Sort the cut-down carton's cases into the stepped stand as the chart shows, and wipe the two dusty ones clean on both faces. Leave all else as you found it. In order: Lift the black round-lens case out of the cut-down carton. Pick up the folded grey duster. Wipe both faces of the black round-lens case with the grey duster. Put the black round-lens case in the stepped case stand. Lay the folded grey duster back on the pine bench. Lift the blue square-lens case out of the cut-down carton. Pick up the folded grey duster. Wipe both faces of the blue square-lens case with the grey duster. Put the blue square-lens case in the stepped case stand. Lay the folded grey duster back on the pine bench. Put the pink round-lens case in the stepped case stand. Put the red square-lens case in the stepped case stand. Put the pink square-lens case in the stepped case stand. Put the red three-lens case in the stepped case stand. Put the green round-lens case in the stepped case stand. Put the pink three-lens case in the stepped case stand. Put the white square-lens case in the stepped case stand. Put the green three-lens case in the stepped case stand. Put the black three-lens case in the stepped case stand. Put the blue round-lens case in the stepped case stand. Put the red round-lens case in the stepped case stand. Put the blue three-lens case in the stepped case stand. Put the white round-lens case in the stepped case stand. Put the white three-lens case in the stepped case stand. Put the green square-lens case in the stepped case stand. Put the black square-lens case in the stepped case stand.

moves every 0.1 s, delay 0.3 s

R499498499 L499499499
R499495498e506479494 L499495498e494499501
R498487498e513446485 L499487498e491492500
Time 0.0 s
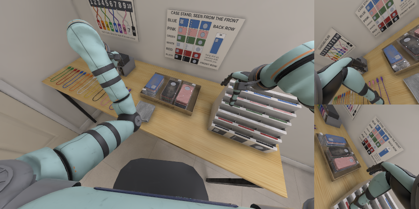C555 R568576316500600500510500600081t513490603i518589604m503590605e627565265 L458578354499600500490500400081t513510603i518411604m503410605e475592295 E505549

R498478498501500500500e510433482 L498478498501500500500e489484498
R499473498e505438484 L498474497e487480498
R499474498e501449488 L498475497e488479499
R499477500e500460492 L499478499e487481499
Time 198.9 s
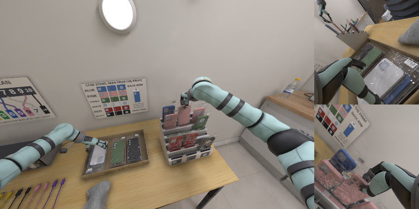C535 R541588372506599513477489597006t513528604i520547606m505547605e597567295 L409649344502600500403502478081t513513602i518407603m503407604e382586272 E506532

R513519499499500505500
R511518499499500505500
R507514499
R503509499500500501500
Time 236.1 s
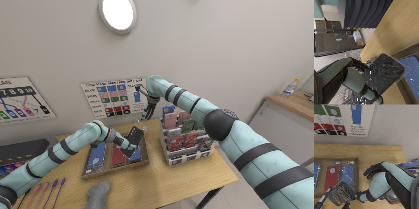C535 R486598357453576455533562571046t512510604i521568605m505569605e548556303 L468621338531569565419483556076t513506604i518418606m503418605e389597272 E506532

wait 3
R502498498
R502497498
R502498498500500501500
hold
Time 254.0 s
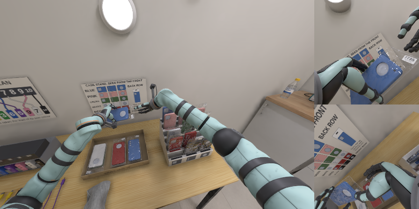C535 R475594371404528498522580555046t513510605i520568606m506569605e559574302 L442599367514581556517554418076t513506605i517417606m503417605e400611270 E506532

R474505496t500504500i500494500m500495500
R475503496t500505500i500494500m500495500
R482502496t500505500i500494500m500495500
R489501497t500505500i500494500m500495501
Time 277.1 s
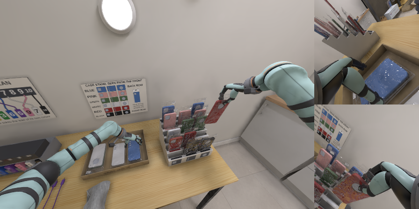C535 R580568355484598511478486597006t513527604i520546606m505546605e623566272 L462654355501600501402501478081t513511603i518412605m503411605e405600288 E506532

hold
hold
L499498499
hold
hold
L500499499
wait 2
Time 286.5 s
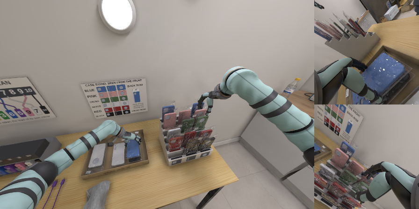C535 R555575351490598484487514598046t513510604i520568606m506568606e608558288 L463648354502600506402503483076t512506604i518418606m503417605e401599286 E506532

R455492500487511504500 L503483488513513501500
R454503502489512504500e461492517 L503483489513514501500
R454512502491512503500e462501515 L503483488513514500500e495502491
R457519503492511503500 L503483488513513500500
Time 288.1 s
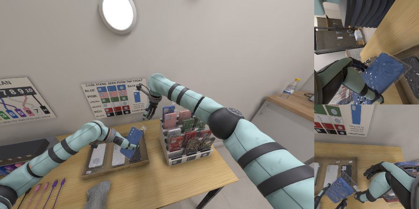C535 R487597357454576455533562571046t513510604i520568606m506568606e549556303 L467621338530570565418484555076t514506604i517418605m503417605e388597271 E506532

R502499499
hold
hold
Lt498488502i500507501
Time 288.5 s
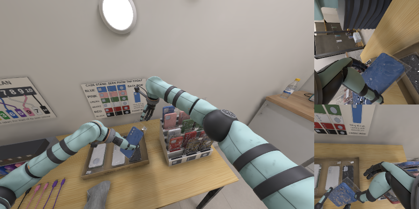C535 R485598357453576456534562571046t513510604i520568606m506568606e548556303 L468621338531569566419483556076t514506604i517418605m503417605e388597271 E506532

R502498498
R503498498
hold
hold
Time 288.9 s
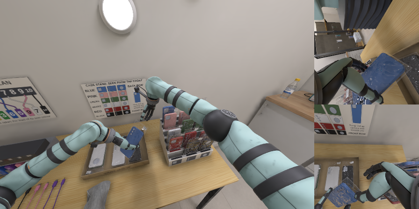C535 R485598357453576456534562571046t513510604i520568606m506568606e548556303 L468621338531569566419483556076t512506604i518418605m503417605e388597271 E506532

hold
R499502496t500505500i500495500m500494500 L501499498
R496506493499501501500
R492512489t500505500i500495500m500494500
R489516485t500504500i500494500m500494500 L501498499t501487502
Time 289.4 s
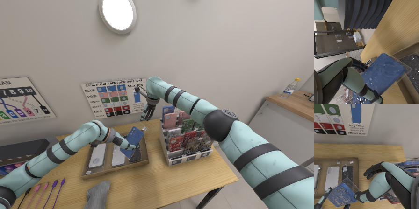C535 R486598357453576456534562571046t513510604i520568606m506568606e549556303 L468621338531569566419483556076t512506604i518418606m503417605e388597271 E506532

R487517484t500504500i500494500m500494500
R487518485t500504500i500493500m500494500
R490513487t500504500i500493500m500494500
R494508491t500504500i500493500m500494500
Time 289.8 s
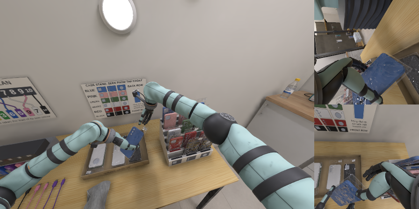C535 R481605352452576456534563570032t513516604i520561606m505560606e549561303 L468621338531569566419483556076t512506604i518418605m503417605e388597271 E506532

R498503495t500505500i500493499m500494499
Rt500505500i500493499m500494499
Rt500505500i500494500m500494500
Rt500505500i500495500m500495500
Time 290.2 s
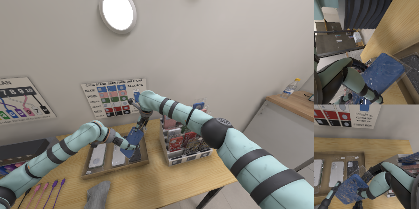C535 R477611348452576455534563570020t513520605i520552606m505552606e548564302 L468621338531569566419483556076t513506604i518418605m503417605e388597271 E506532

Rt500505500i500495500m500495500
Rt500502499i500498499m500499499
Rt500507498i499496498m500497498
Rt501512496i498495497m499496497
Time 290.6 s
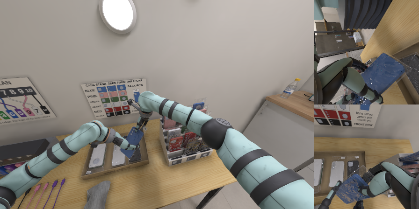C535 R477611348452575455534563570009t513525605i520546606m506546606e548564302 L468621338531569566419483556076t513506605i518418605m503417605e388597271 E506532

Rt501513496i498494498m499495498
Rt501513496m499494498
Ri499493498 Lt500491501i500505501m500504500
Rm500494497 Lt500497500i500502500m500501500
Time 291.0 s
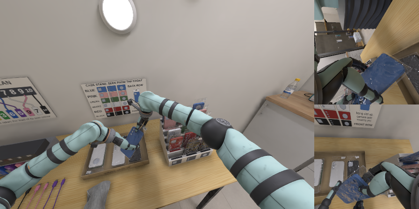C535 R477611348452575455534563570007t513526604i520546605m505546605e548564302 L468621338531569566419483556076t513506605i518418605m503417605e388597271 E506532

Lt500501500i500499500m500499500
Lt500501500i500499500
Lt500501500i500498500m500498500
Lt500502500i500498500m500497500
Lt500505498i500494498m500493499
Lt500506497i500493497m500492498
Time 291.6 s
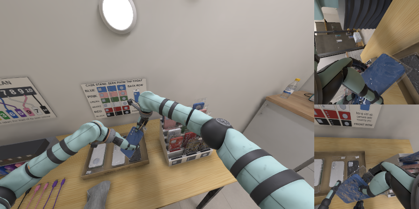C535 R477611348452576456534563570007t513526604i520545606m506545605e548564302 L468621338531569566419483556079t513508604i518416605m503416605e388597271 E506532

Lt500504498
hold
hold
hold
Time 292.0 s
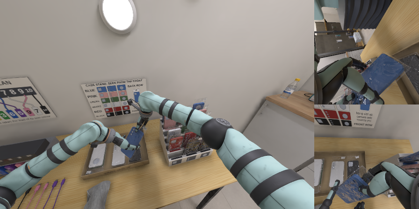C535 R477611348452576456534563570007t513526604i520545606m506545605e548564302 L468621338531569566419483556081t513513602i518410603m503408604e388597271 E506532

hold
hold
hold
hold
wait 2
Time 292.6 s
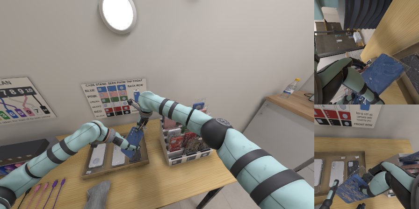C535 R477611348452576456534563570007t513526604i520545606m506545605e548564302 L468621338531569566419483556081t513514602i518408602m503407603e388597271 E506532

L501498498
L499494495
L497490490
R504492499501499499500 L494483483
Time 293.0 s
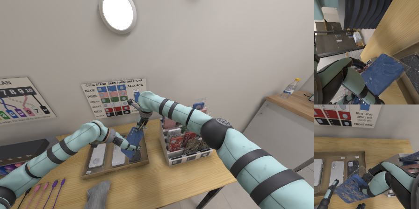C535 R477611348452576455534563570007t513526604i520545606m506545605e548564302 L468621337531569566419483556081t512514601i518408602m503407603e388597271 E506532

R508484501502498499500 L490477478
R514473504505496498500 L484481479496497500500
R519462506507493497500 L479489484492493499500
R522455509507492496500 L477503496490491499500
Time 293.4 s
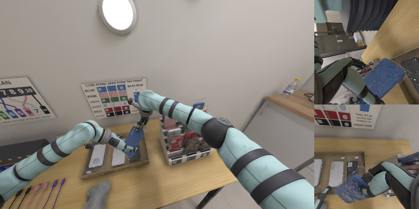C535 R478608349453577456534561571007t513526604i520545606m506545605e549562303 L464614331531569566419483556081t512514601i518408602m503407603e383591267 E506532

R524452510508492495500 L477516506488489499500
R525451510509492495500 L477521510487488499500e500504495
R526451510509491495500 L477522511487488499500
R527452510509491495500 L477521511488488499500
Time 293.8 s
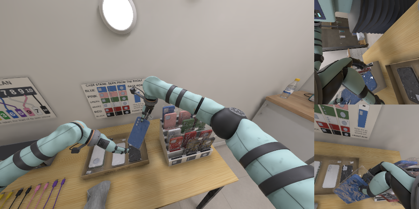C535 R488590353463584461529550581007t513526604i520545606m506545605e556552304 L454616329524577559412492546081t512514601i518408602m503407603e378586261 E506532

R529453511510490495500 L477521510488487499500
R531454511511489495500 L477521510487487500500
R532456512511489494500 L477521510487488500500
R534459513512489493500 L477521511488488499500
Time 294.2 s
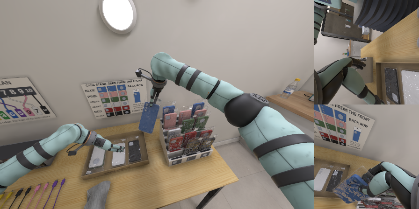C535 R500569359474592469519536591007t513526604i520545606m506545605e562541303 L443626334516587546404502530081t512514601i518408602m503407603e378588260 E506532

R536462514513488493500t502513496 L477522511488487499500
R536466514513488493500 L477521511488488500500
R536469514513488493500 L477521511488488500500
R536473513513488493500 L477521510488487499500
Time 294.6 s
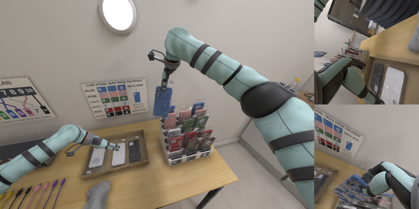C535 R515551366488598484505517598007t513526604i520545606m506545605e569533302 L432637338511595530401508510081t512514601i518408602m503407603e380589262 E506532

R536476513513488493500 L477521511488488499500
R534479512512489494500 L479519510489489500500
R531482511510490495500 L482516508490490500500
R523487508508493496500 L488512505493493500500
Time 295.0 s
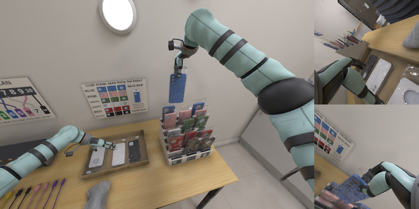C535 R531539373500600502487498599007t513526604i520545606m506545605e577532300 L421648343509599513401510490081t512514601i518408602m503407603e383592268 E506532

R514492504505496497500 L492506503497496501500
R507495500 L497501501499498501500
R502497498501499500500 L500499499
hold
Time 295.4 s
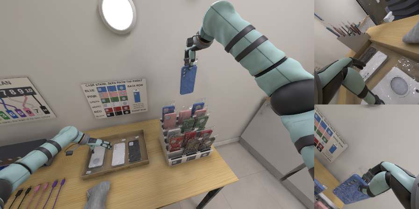C535 R541534378506599515475487596007t513526604i520545606m506545605e582532298 L415654345509600502403509478081t512514601i518408602m503407603e386593272 E506532

hold
hold
hold
hold
R501500498
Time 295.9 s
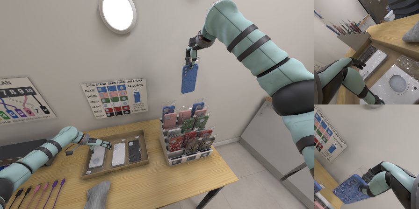C535 R541534378506599515475486596007t513526604i520545606m506545605e583532298 L415654346508600502403508477081t512514601i518408602m503407603e386593272 E506532

hold
hold
hold
R501503499 L500504500
R501510500499501501500 L500510500
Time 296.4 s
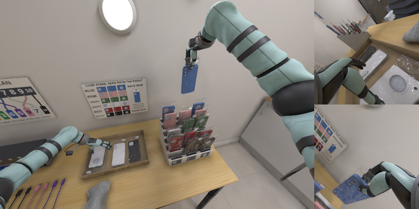C535 R541534378506599515475487596007t513526604i520545606m506545605e583532298 L415654346508600502403508478081t512514601i518408602m503407603e386593272 E506532

R501520500 L500512499
R500529500499500501500 L501511499
R501538498499500500500 L501507499500499500500
R503543497 L501504499
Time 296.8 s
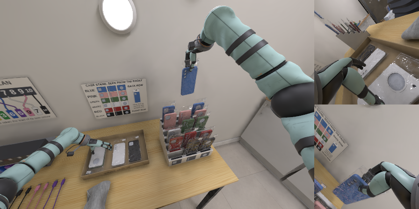C535 R541539378505599514476487596007t513526604i520545606m506545605e584535299 L414658346508600502403509478081t512514601i518408602m503407603e388595273 E506532

R503545496 L503502499
R501546496 L506502500
R501544498 L508501501t501498501
R501540499 L510501501
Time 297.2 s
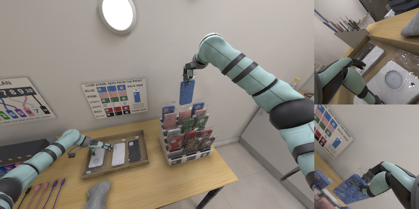C535 R541556378505599514476488596007t513526604i520545606m506545605e588544299 L414660346508600502403508477081t512515601i518408602m503407603e389596274 E506532

R501532501 L510500501t501496501
R501522502499501501500 L508499500t501494502
R500511503500504501500 L505494499t501493502
R499503504500507500500 L501489498500501499500
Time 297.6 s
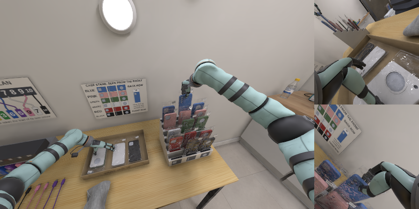C535 R542576378505599514476488596007t513526604i520545606m506545605e594558298 L418661347507600502403507477081t513518600i518408602m503407603e390597274 E506532

R499501503500505500500 L490485496499500501500t500497501
R499502501 L481484493499500504500t500501500
R496502499501498500500 L481487493500500504500t499503499
R494501498501495500500 L487492494499500503500
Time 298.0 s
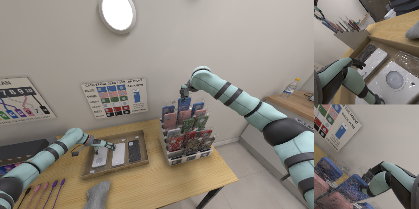C535 R541580380505599513483489598007t513526604i520545606m506545605e591559298 L417657346507600501403507477081t513511602i518408602m503407603e388595273 E506532

R496501498500495500500i498493497m499495498 L494495497
R499501498
R504506499500499502500
R510513499499499504500
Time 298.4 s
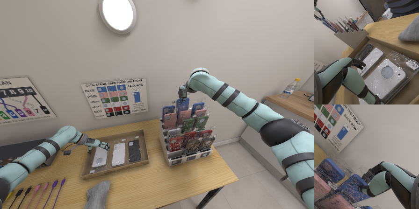C535 R539582380505599513478488597007t513526604i520545606m506545605e591560299 L411654345502600500403502477081t513514601i518408602m503407603e385592272 E506532

R513517499499499506500
R513519499499499506500
R509516499499500504500
R504512499
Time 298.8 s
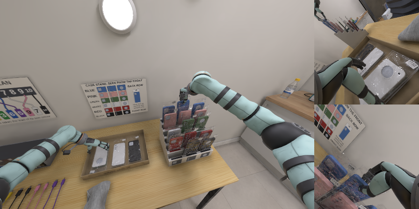C535 R542587380499599512477488597007t513526604i520545605m505545605e594564297 L411654345502600500403502477081t513514601i518408602m503407603e385592272 E506532

R501506499500500501500
hold
hold
hold
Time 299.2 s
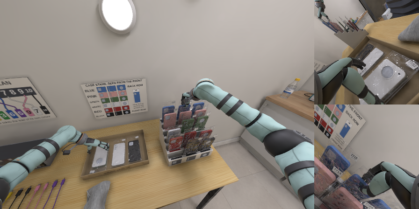C535 R544593380495599511477488597007t513526604i520545605m505545605e595568295 L410654345502600500403502477081t513514601i518408602m503407603e385592272 E506532

L503504498501500500500t500499501i500502501m500502501
L504511497t500498501i500501500m501500500
L502514498t500494502i500503501m500502501
L501514499t500498501i500501501m500500501
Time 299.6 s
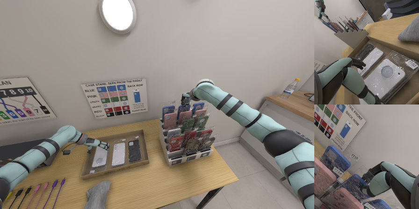C535 R544593380495599511477488597007t513526604i520545605m505545605e596568295 L411655345502600500403502477081t513514601i518408602m503407603e385592272 E506532

L501510499t500498500m500501500
L501506499t500501500i500499500m500502501
Lt501500500i500501500m500501500
Lt500496502i500503501m500502501
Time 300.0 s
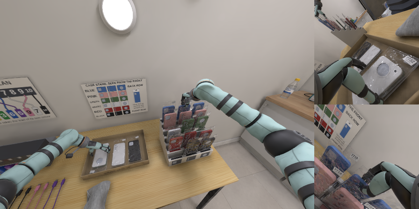C535 R544593380495599511477488597007t513526604i520545605m505545605e596568295 L411661344502600500403502477081t513511603i518409603m503408604e387595272 E506532

Lt500501500i500500501m500499500
Lt500497501i500502501m500501501
Rt501509498i499495498m500496498 Lt500494502i500505502m500503501
Rt500503499i500498499m500499499 Lt500491502i500507502m500505501
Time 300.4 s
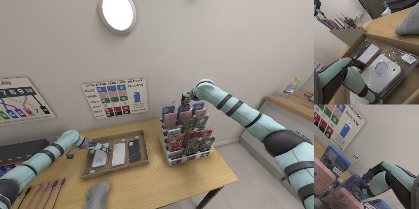C535 R544593380495599511477488597007t513526604i520545605m505545605e595568295 L411662344502600501403502477081t513509604i518411604m503410605e388596272 E506532

Rt500499500i500501500m500501500 Lt500492502i500506501m500506500
Rt500499500i500501500m500501500 Li500505501
Rt500499500i500502500m500502500 Li500505501
Rt500498500i500503500m500503500
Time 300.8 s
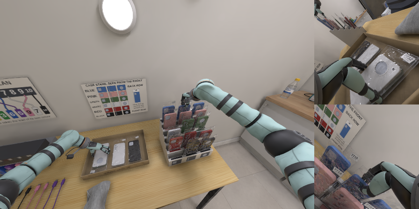C535 R544593380495599511477488597009t513525604i520546605m505546605e595568295 L411662344502600501403502477080t513506604i518415605m503413605e388596272 E506532

Rt500494500i500507500m500507500
Rt500490500i500514500m500513500
Rt500486500i500516500m500517500
Rt500489500i500515500m500515500
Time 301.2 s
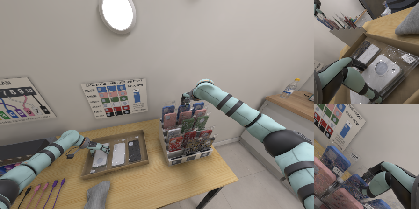C535 R544593380495599511477488597013t513523605i520548605m505549605e595568295 L411662344502600501403502477079t513506605i518415605m503415605e388596272 E506532

Rt500494500
R501499498
Rt500496500
hold
